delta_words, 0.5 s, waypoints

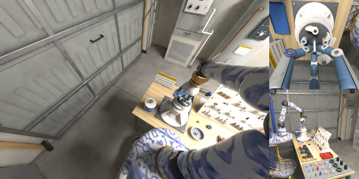R 317 522 296, 0 100 0, -87 0 -49, 11, tips 0 -13 147, 12 7 147, -12 7 146. Base. Camera 1483, 0 82 57, 100 0 0

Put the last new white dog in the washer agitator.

R open 6t500497500i503501500m498501500
